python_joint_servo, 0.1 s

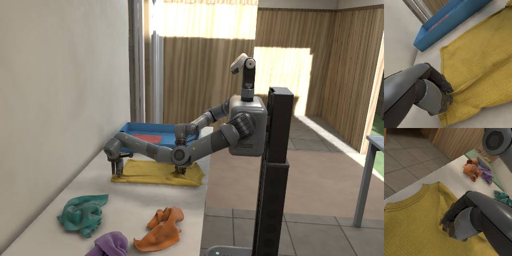R joints 33 59 -57 136 70 -58 -21, 362 -27 836, 0 0 -100, -7 100 0, 0, tips 17 49 119, 24 56 125, 6 56 125, -13 50 121. L joints 54 12 -18 52 60 -78 -58, 688 63 828, 0 0 -100, -21 98 0, 0, tips 16 -45 120, 24 -58 124, 6 -57 124, -13 -52 121. Torso joints 624. Base. Camera 183 1628 1605, 8 -95 -30, -100 -9 3
right.servo_j([0.579, 1.021, -0.997, 2.369, 1.227, -1.009, -0.367])
right.gripper.move(0.000)
right.move_thumb(0.017, 0.049, 0.119)
right.move_index(0.024, 0.056, 0.125)
right.move_middle(0.006, 0.056, 0.125)
right.move_ring(-0.013, 0.050, 0.121)
left.servo_j([0.943, 0.218, -0.321, 0.906, 1.048, -1.364, -1.005])
left.gripper.move(0.000)
left.move_thumb(0.016, -0.045, 0.120)
left.move_index(0.024, -0.058, 0.124)
left.move_middle(0.006, -0.057, 0.124)
left.move_ring(-0.013, -0.052, 0.121)
torso.move(0.624)
base.move(0.000, 0.000, 0.000)

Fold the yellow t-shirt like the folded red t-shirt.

right.servo_j([0.577, 1.025, -0.995, 2.369, 1.229, -1.007, -0.370])
right.move_thumb(0.021, 0.069, 0.108)
right.move_index(0.022, 0.037, 0.116)
right.move_middle(0.006, 0.045, 0.120)
right.move_ring(-0.013, 0.051, 0.121)
left.servo_j([0.950, 0.207, -0.326, 0.899, 1.043, -1.358, -0.997])
left.move_thumb(0.021, -0.068, 0.108)
left.move_index(0.022, -0.039, 0.116)
left.move_middle(0.006, -0.049, 0.121)
